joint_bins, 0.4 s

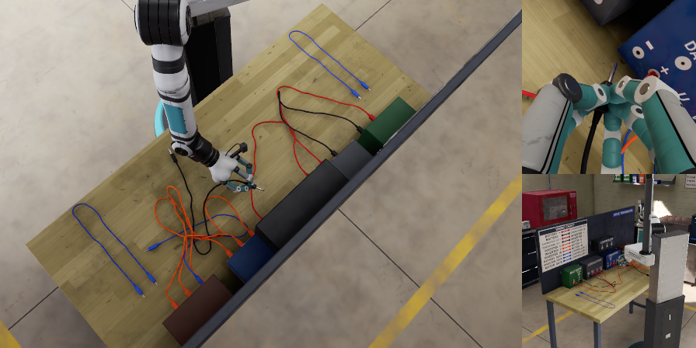R joints 22 67 104 106 49 -61, 611 -29 104, 56 56 -61, 53 -81 -24, 4, tips 0 -8 143, 8 -2 143, 3 7 143, -5 14 144, -12 -10 144. Torso joints 932. Base. Camera 952 -174 1351, -27 15 -95, 37 93 4

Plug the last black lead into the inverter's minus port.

101 139 129 220 129 108 14 128 128 128 128 128 128 128 128 128 128 128 128 128 128 128 128 128 128 128
